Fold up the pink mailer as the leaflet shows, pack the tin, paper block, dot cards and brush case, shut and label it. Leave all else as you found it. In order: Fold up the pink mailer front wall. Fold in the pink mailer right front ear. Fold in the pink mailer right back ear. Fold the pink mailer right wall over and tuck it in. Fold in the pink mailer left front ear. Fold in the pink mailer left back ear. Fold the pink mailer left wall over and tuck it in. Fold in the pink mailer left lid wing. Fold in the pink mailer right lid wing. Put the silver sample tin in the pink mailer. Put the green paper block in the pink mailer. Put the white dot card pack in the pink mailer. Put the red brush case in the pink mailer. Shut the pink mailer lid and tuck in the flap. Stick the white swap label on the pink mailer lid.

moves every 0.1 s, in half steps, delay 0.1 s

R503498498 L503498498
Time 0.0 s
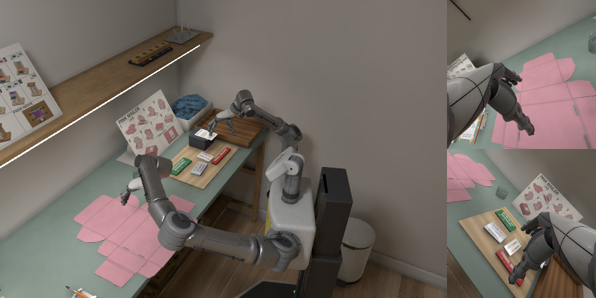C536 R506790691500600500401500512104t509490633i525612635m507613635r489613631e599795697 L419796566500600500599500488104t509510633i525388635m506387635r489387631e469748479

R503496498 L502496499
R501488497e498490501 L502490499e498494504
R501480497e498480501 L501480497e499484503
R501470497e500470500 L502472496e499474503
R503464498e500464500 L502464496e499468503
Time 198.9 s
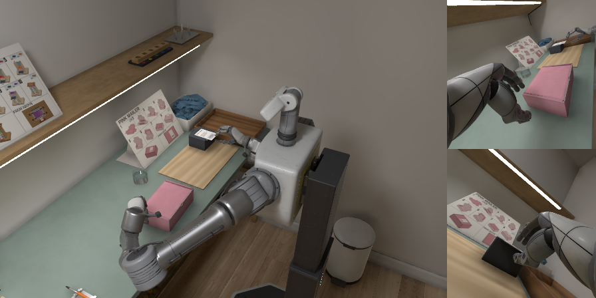C536 R503819725423550540456413523029t515528634i525573636m507573636r489573631e598810630 L426803555512591540535534413056t513486634i525413635m507413635r488412631e451738434

hold
R487498509
R471500518
R464500521
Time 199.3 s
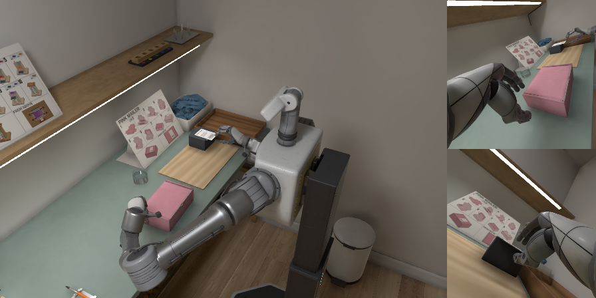C536 R502819726423550541456413523029t515528634i525573636m507573636r489573631e598810630 L427803554512591540535534413056t513486634i525413635m507413635r488412631e451738434

R467500520
R481498512
hold
R502498499
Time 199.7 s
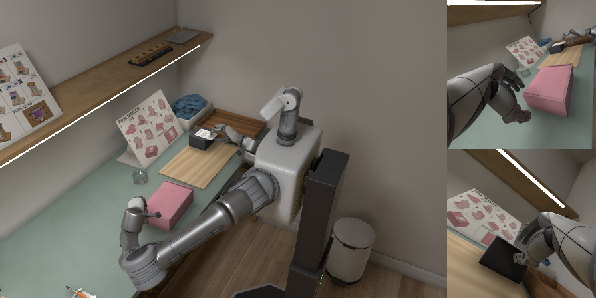C536 R495819730423550540456413523029t515528634i525573636m507573636r489573631e591809634 L426803555512591540535534413056t513486634i525413635m507413635r488412631e451738434

hold
hold
hold
hold
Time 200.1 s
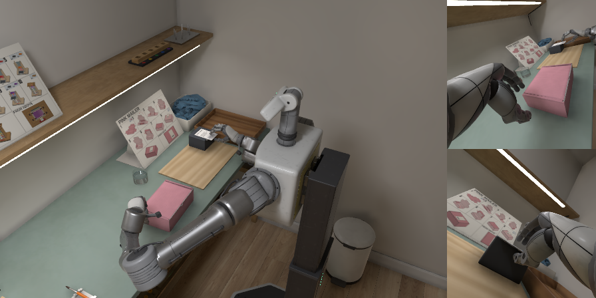C536 R496819730424550541456413523029t515528634i525573636m507573636r489573631e591809634 L426803554512591540535534413056t513486634i525413635m507413635r488412631e451738434

hold
R502498499
hold
hold
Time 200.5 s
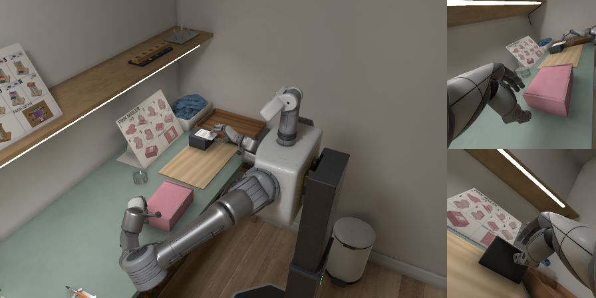C536 R496819730424550541456413523029t515528634i525573636m507573636r489573631e591809634 L426803554512591540535534413056t513486634i525413635m507413635r488412631e451738434

Rt501505500i500494500m500496500r500496500 Lt501496500i500504500m499504500r500504500
Rt501506500i500493500m500494500r500495500 Lt501495500i500505500m499505500r500505500
Rt501506500i500493500m500494500r500495500 Lt501495500m500505500r500505500
Rt501505500i500493500m500494500r500495500 Lt501496500i500504500m500504500r500504500
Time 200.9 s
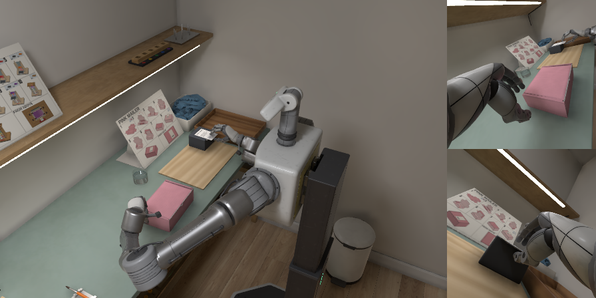C536 R495819730424550541456413523021t515532634i525569636m506570636r489570631e591809634 L426803554512591540535534413050t513483634i525416635m506416635r488415631e451738434

Rt501505500i500493500m500494500r500495500 Lt500498500i500501500m500501500r500503500
Rt501505500i500492499m500494500r500495500 Lt500491499i500505500m500503499
Rt501505500i500492499m500494499r500495500 Lt500499500i500501500m500501500
Rt501504500m500494499r500495500 Lt500496500i500502500m500502500
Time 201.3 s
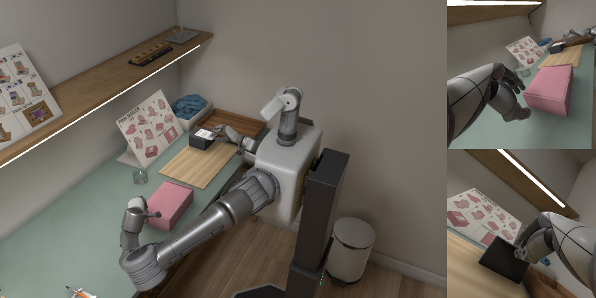C536 R495819730424550541456413523007t516538634i525560636m506562636r489564632e591809634 L426803554512591540535534413042t514478634i525420635m506420635r489419631e451738434

Rt501505500i500499500m500495500r500494500 Lt499503500i500499500m500499500
Rt501507497i499495498m500499499r500493500 Lt500502500
Rt501515494i498491496m500498498r500494500 Lm500499500
Rt502520491i497487494m499496497
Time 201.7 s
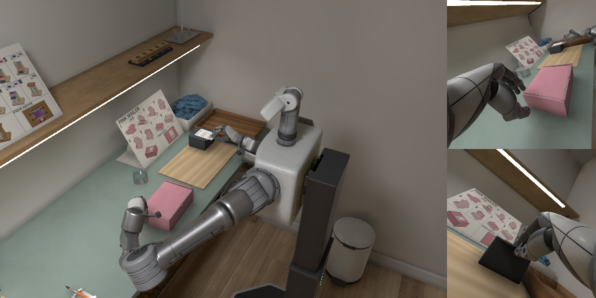C536 R496819730424550541456413523000t517541635i526557636m507557636r489557632e591809634 L426803554512591540535534413040t514477634i525421635m506420635r489420631e451738434

R502494499t502519492r500496498
R502480499t501518493i496487495m500495498r500495497
R503460496t501518493
R507438492t501517493
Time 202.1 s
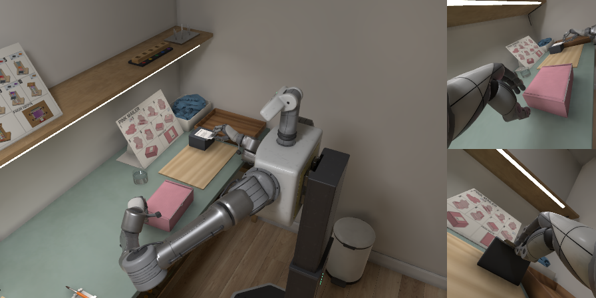C536 R495818730424550541456413523000t517543633i525556635m506557634r489555632e592809635 L426803554512591540535534413041t514478634i525421635m506420635r489420631e451738434

R514418484t501517494r500499500
R515404472t500516494
R513416464t500516494 L502498499500502500500
R505448459t500516493i499487494m499495497 L502498499496504502500
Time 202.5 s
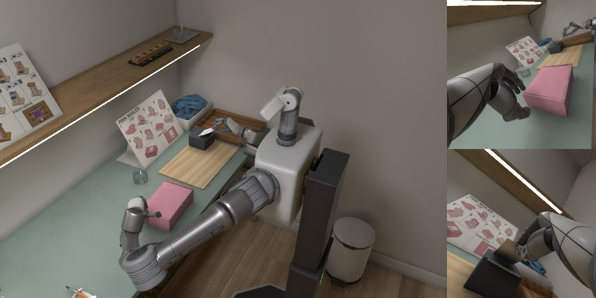C536 R497802727424550541455414523000t518545633i523556636m507557635r489551630e602806638 L426803554512591540535534413041t514478634i525421635m506420635r489420631e451738434

R498478454501498502500t500515493 L501498502493506504500
R491492448500496500500t500515493 L501498506491508505500
R487498441t500516494i497489495 L502498508489512506500
R484498431t500516494i497490496 L503498510489512506500
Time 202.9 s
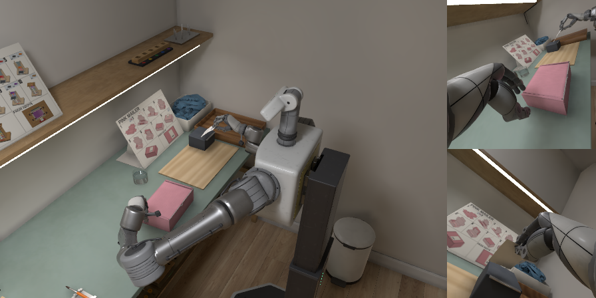C536 R497796718424551540455414523000t518544633i525554635m506557634r489551630e609805636 L426803555511593536530531410041t514478634i525421635m506420635r489420631e449735436

R482498423500498500500t499516494 L504496512490512507500
R476498416500496500500t499516494 L503498514490512507500
R470498409t499516494 L502498517489512506500
R467498404500496500500t499516494 L503498519489512506500
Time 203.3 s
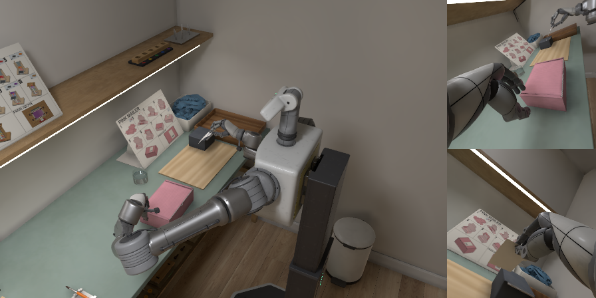C536 R493796702423551539454414523000t518544633i525555635m506557634r489551630e612807629 L427803557510595528521526406041t514478634i525421635m506420635r489420631e445730442

R465498399t499515494 L504498520489510506500
R463500395t499515494 L504498520489510506500
R460500394500496500500t498515494 L504498520489510506500
R458498395t498515494 L505498522491510505500
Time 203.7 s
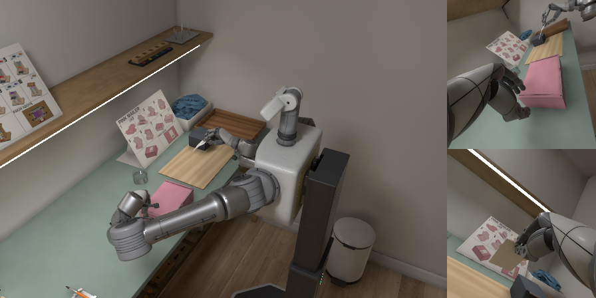C536 R485796682423551538454414522000t518544633i525555635m506557634r489551630e611811619 L427803561508598520513519403041t514478634i525421635m506420635r489420631e440724450

R458498395t498515494e479514464 L505498522491510505500e480474544
R456498396497498499500t498515494e475514461 L505498522491508505500e482474543
R457500398t498515494e469514455 L503496523492508506500
R456498396500496500500t498515494m500494497 L505498522492508506500
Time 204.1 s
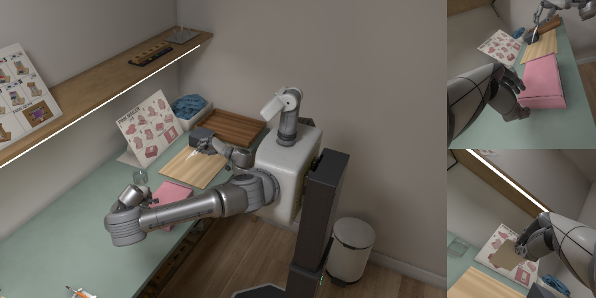C536 R477796660423552537453415522000t518544633i525555635m506557634r489551630e606814610 L427804565506599514506513401041t514478634i525421635m506420635r489420631e436719458

R455498397500496500500t498515494 L505500522493508504500
R453498398t497515494e457510439 L505498522493508504500
R453500398t497515494e462506459 L505498522493508504500
R453500398t497515494e468504490 L506498524493506504500
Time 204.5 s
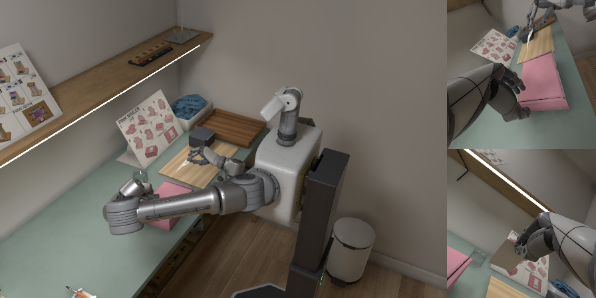C536 R467796638423552536452415521000t518544633i525555635m507557634r489551630e598816596 L427804570504600508499508400041t514478634i525421635m506420635r489420631e433717465

R454500400500496500500t497515494i498489495e466504520 L506500524493506504500
R452500401t497515494e459504538 L506498524494506506500
R452500401499496498500t497515494e447502546 L505498522494506506500
R452500401t497515494e436500545 L505498522495506503500
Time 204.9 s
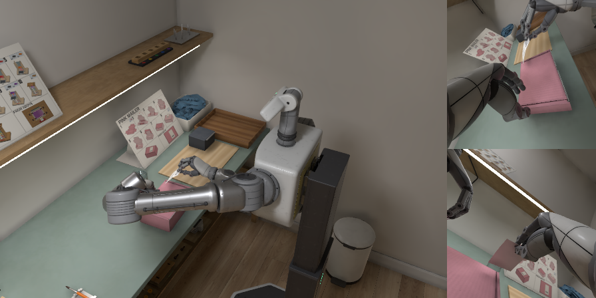C536 R457796617422552535452415521000t518544633i526555635m507557634r489551630e591817597 L428804574502600503495503400041t514478634i525421635m506420635r489420631e432714473

R463500422t497515494e444498534 L505498518495506503500
R483498459t497515494e467498520
Rt497515494 L504498503
Rt497515494
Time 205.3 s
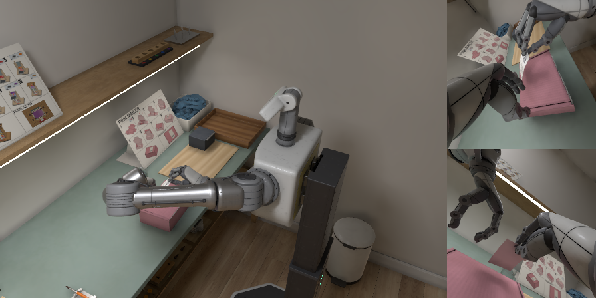C536 R449796602422553535451415521000t518544633i526555635m507557634r489551630e581817603 L428804577500600500491500400041t514478634i525421635m506420635r489420631e431712478

Rt496515494
Rt496515494
Rt496515494
R502500504t496515494 L502498499
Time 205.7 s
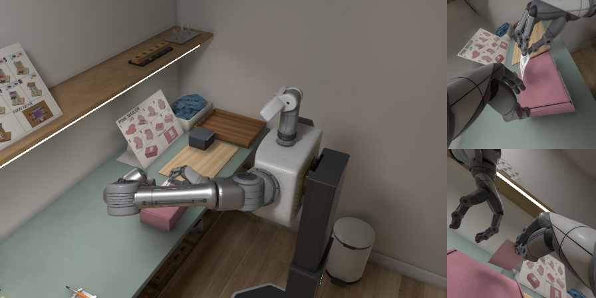C536 R449796601422553534451415521000t518544633i526554635m507557634r489551630e581817603 L428804577500600500491500400041t514478634i525421635m506420635r489420631e431712478

Rt496515494
R504498503t496515494
Rt496515494
Rt496515494
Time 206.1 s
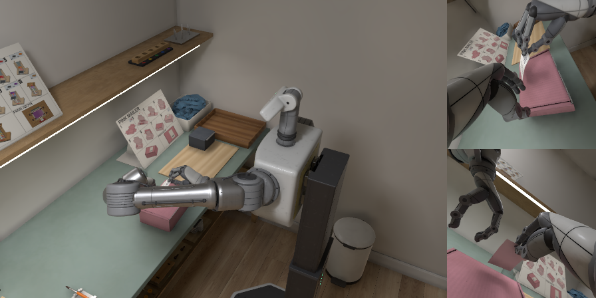C536 R449796602422553534451415521000t518544633i526554635m507557634r489551630e581817603 L428804577500600500491500400041t514478634i525421635m506420635r489420631e431712478

R501502502t496514494 L506500506
R496514505t496514494e491498525 L517504532497502499500
R490528507t496515494e485494549 L529508559494506501500
R500538504t496515495i497490496e491492552 L534512573490506503500
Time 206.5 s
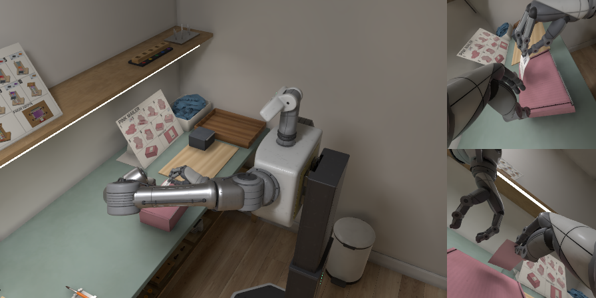C536 R449797602422553534451415521000t518544633i526554635m507557634r489551630e580817605 L429805579500600500490500400041t514478634i525421635m506420635r489420631e430713481

R515540499t496515495e509494534 L533514571490506503500
R531538486t496515495 L529514559492506502500
R537536480t496515494 L527514547492508502500
R534540482t496514494 L521516536492508502500
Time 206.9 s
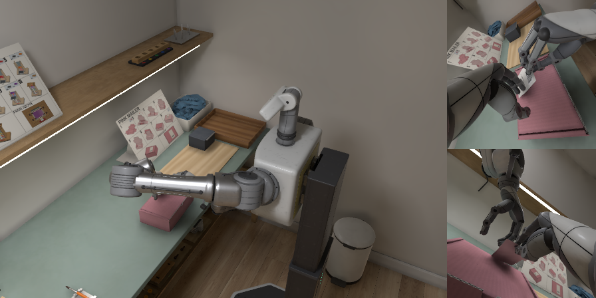C536 R451805602422553534451415521000t518544634i526555635m507557634r489551630e582816612 L435808593499600493486493401041t514478634i525421635m506420635r489420631e430712499

R524544490t495514494 L515518528492506502500
R513532495t495514494 L508520519495504503500
R506516499t495514494 L505520509496502502500
R504504498t495515494 L503522501
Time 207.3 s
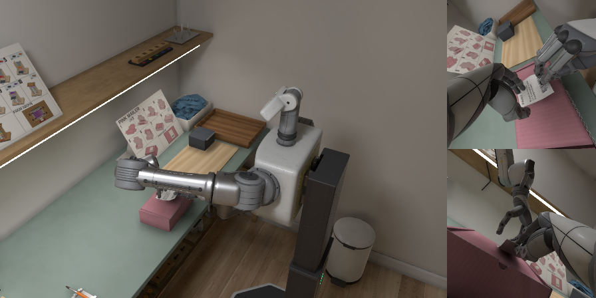C536 R456813599422553534451415521000t518544633i525554635m507557634r489551630e587816613 L437812599498599487481487403041t514478634i525421635m506420635r489420631e431714509

Rt495515494 L503524496
Rt495515494 L503528496
Rt495515494 L502526499
Rt495515494 L502518499
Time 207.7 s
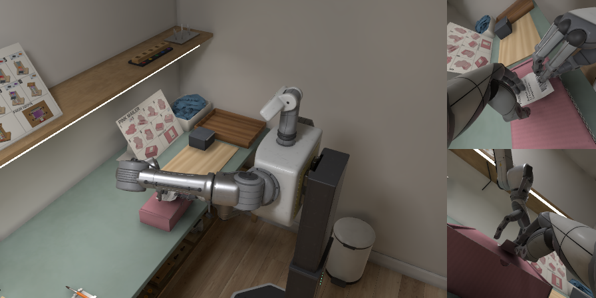C536 R456814599422553534451415521000t517544633i526555635m507556634r489551630e587816613 L438817599497599487481486403041t514478634i525421635m506421635r489420631e431717511

Rt495515494i497489495 Li500497501
Rt495515495 Li500496502m500496502
Rt495515495 Li500495502
Rt495515494 Li501494502m500495502
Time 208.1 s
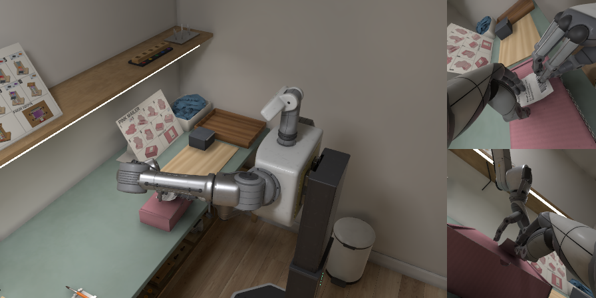C536 R456814599422553534451415521000t517544633i526555635m507556634r489551630e587816613 L438818600497599488481488403038t514478634i525424634m506423634r489420631e431719510

Rt495515494 Li501493502
Rt495515494 Lm500494502
R500498500t495514494 Li500492502
Rt495514494 Li500491502m501493502
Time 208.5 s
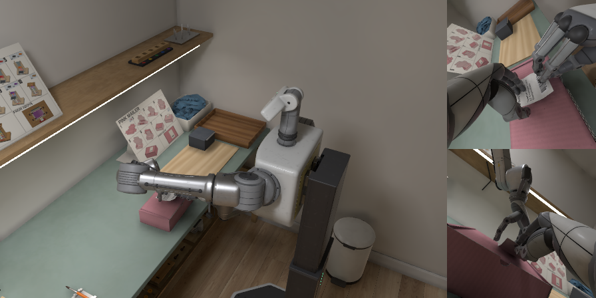C536 R456814599422553534451415521000t517544633i526555635m507556634r489551630e587816613 L438818600498599488481488403039t514478634i525424635m506423635r489420631e431719510

Rt495515494
Rt495515494m500496498 Li500490501m501493502
Rt494515494
Rt497507498i498495498m500498499 Li501489501
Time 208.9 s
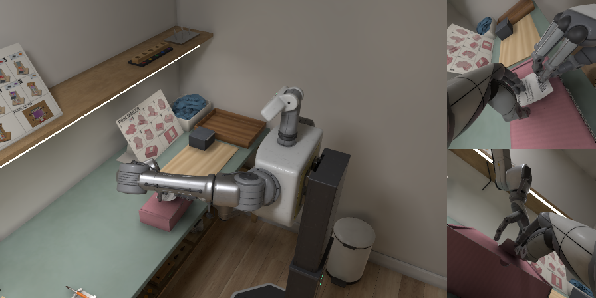C536 R456814599422553534451415521000t517543633i526555635m507556634r489551630e587816613 L438818600498599488481488403040t514478634i525423635m507421635r489420631e431719510

Rt500499500i500499500m499500500 Lm500493503
Ri500501500m500501500r500501500 Li501489502
R500500500m500501500
Rt500499500i500501500m500502500r500502500 Li501488502
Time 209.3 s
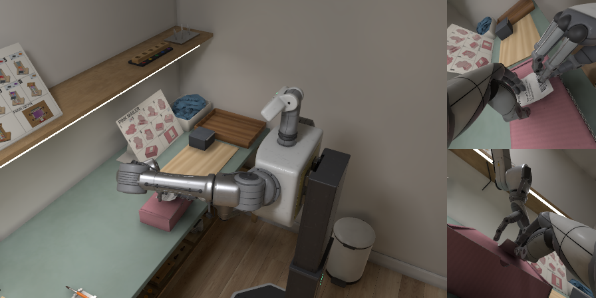C536 R456814599422553534451415521000t517542634i526555636m506556634r489551630e587816613 L438818600497599489481488403040t514478634i525422635m507421635r489420631e431719510

Ri500502500r500502500
Rt499495500i500505500m500505500r500506500
Rt499491500i500511500m500508501r500511501 Li501487501
Rt498490500i500509500r500512501
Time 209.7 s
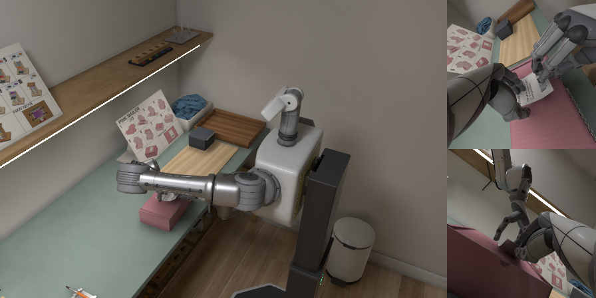C536 R456814599422553534451415521002t517540634i525558635m506559634r489555630e587816613 L438817600497599489481488402041t514478634i525422636m507420635r489420631e431719510

Rt499491500m500505501r500509501 Lm499493503
Rt499494500 Li501487501
Rt499496501 Li501487501
R502498504496500493500t500498501
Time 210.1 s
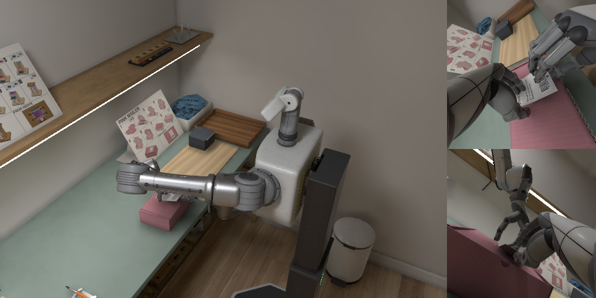C536 R456814599422553534451415521021t515529633i525567635m507567635r489567631e587816613 L438817600497599489481488403041t514478634i524421636m506420635r489420631e431719510

R502496504490500481500t500500501e500506475 Li502487501
R504496503487500471500i499500500e493504479
R506496499485500467500t500501500e484502495 Li502487500
R512496496485500467500t500501500e476498510
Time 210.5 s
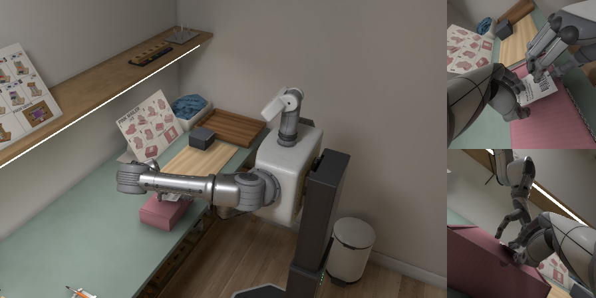C536 R456814599429563531442423525021t515529635i525567635m507567635r489567631e586816610 L438817600497599489481488403041t514478634i524421636m506420635r489420631e431719510

R516496492486500469500e471496522
R523494488490498473500t500499500e475494529
R532490483491498480500e486496521 Li501491501
R526494489495500487500t500501500e493498508 Li501492501m500492502
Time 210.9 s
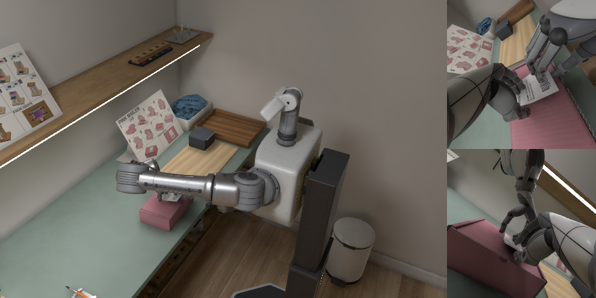C536 R459815598444579524427439531019t515532634i524567635m507567635r489567631e582816614 L438817600497599489481488403043t514478634i525417635m506421635r489420631e431719510

R512498496t500502500 Li501493501
Rt500503500 Li501494501
R500500500499500498500 Li501495501
Rt500501500 Li501496501
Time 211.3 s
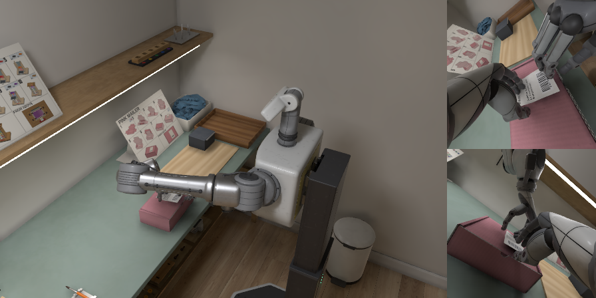C536 R462814596448583523424444532017t516533634i524567635m507567635r489567631e581815615 L438817600497599489481489402044t514478634i525416635m506420635r489420631e431719510

hold
R514494504t499497500i500504500m500503500r500504500 L501516497i500497501
R537486505t499493500i500507500m500507500r500507500 L503510496i500498501
R550482510t498490500i500510500m500510500r500510500 L503508496
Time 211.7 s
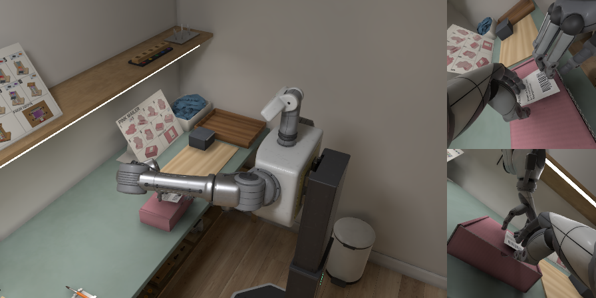C536 R463814596449583522424444532018t516534634i524567635m507568635r489568631e582815615 L438817600497599489481489402043t514478634i525417635m506420635r489420631e431719510

R547478516t498489500i500511500m500511500r500510500 L504508495i500499501m501493502
R540478524t498489499i500511500m500511500r500511500 L511510494i500500501m501494502
R534476530t498490499i500511500m500511500r500511500e527490529 L518510491i500501501
R531476538t498490500i500510500m500511500r500511500e523488535 L527510486i500502500
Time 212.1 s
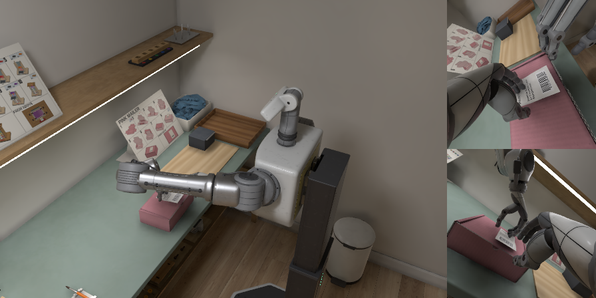C536 R472810599449583522424444532044t514521634i524581635m507581635r489581631e590815617 L438817600497599488482488402044t514478634i525417636m506418636r489420631e431718510

R531474545t499492500i500508500m500508500r500508500e522488538 L534510482m501497501
R528474553e524486541 L541510478i501502500
R526474558e525482548 L544510477m501499501
R521472566e524476553 L550508476i501501500
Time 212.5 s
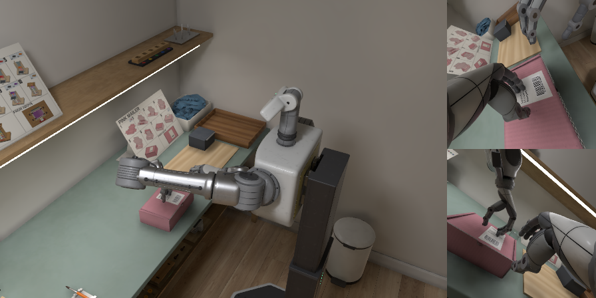C536 R478805609449583522423444532065t512510634i525592635m507592635r489592631e596812625 L443817597497599488482488402044t514478634i525419636m507417636r489420631e431713511

R518472572e522472559 L557508475m501499501
R514476561e517476550 L547508477m501499501
R510488531e508488528 L527506486
Li500499499m500499501
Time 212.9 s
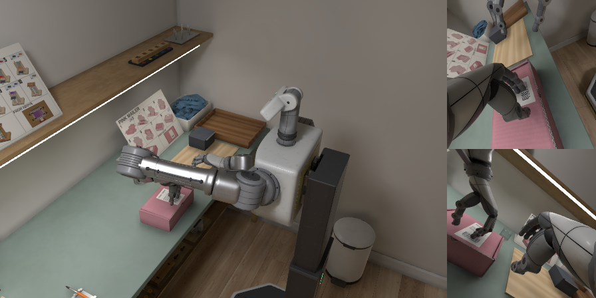C536 R482800622449583522423444532066t512510634i525592635m507592635r489593631e601807636 L452818594497599488482488402042t514478634i525421636m507419636r489420631e433705515

hold
R498498496 Lm500499501
L503490494t499504500i500496500m500495500r500496500
L503464494t499507500i500493500m500491500r500493500
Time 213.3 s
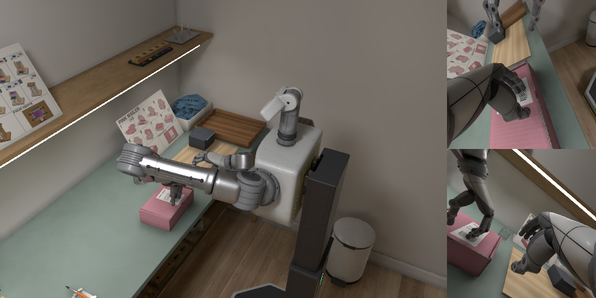C536 R482799623449583522424444532066t512510634i525592635m507592635r489593631e601807637 L453818593497599488481487403042t514478634i525420635m507419636r489420631e433705516

L502444492502498499500t498510500i500491500m500489499r500490500
R503498496 L502442483508490498500t498510500i500490500m500491499r500490500e505442479
L498450462512484498500t498511500i499489500m500492500r500489500e510430477
L491456441513482500500t498511500i499489500m500492500r500490500e511428465
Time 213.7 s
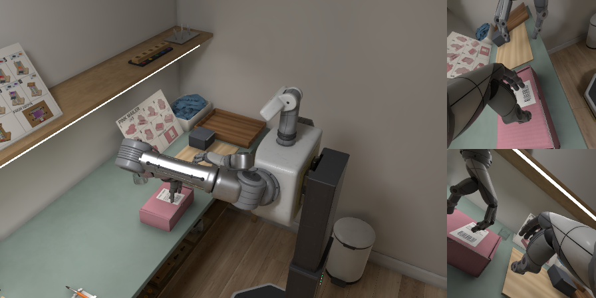C536 R482799623449583522424444532066t512510634i525592635m507592635r489593631e601807636 L454809591498599489484489402063t512488634i525410635m507407635r488409632e434696513

L486462419513482500500i500493500r500493500e506442438
L485466404513484500500e499464403
L481476392512484498500t500501500e493494370
L480482386512486498500e495516344
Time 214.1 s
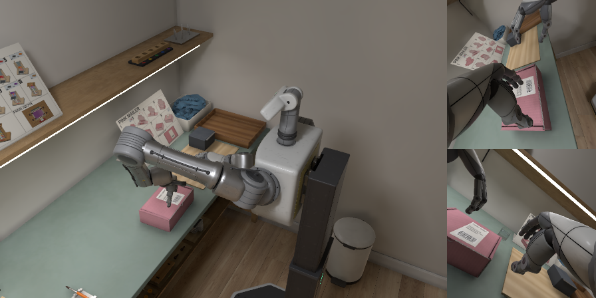C536 R482799624449583522424444532066t512510634i525592635m507592635r489593631e601806636 L451801577499600499496499400083t511499634i525400635m507400635r488399632e436682502

L482488385511486499500e504534328
L483494387509488500500
L486498410506490499500
L493498452
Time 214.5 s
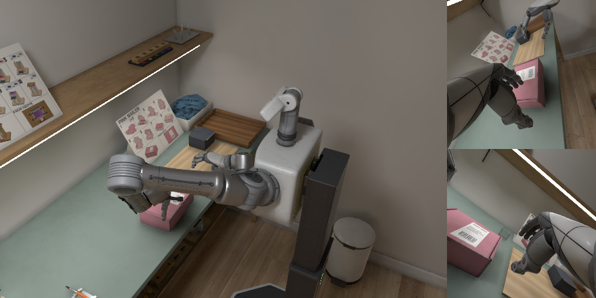C536 R482799623449583522424444532066t512510634i525592635m507592635r489593631e601807637 L447798555499600508506508401083t510499634i525400635m507400635r488399632e438686469

hold
L503500505
hold
hold
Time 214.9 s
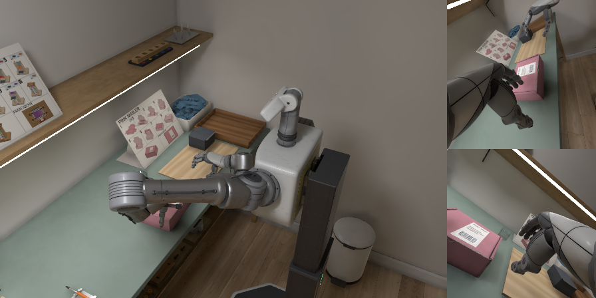C536 R482799623449583522424444532066t512510634i525592635m507592635r489593631e601807637 L446798549499600509509509401083t510499634i525400635m507400635r488399632e440689459

hold
hold
hold
hold
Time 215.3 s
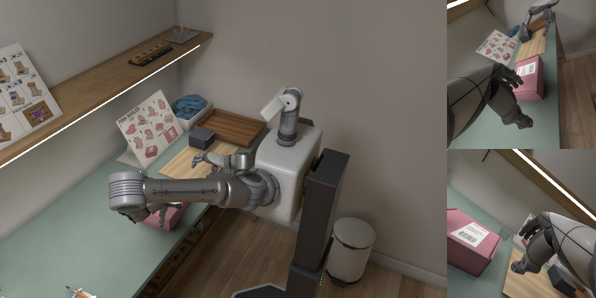C536 R482799623449583522424444532066t512510634i525592635m507592635r489593631e601807636 L446798548499600509509509401083t510499634i525400635m507400635r488399632e440689459

hold
hold
hold
hold
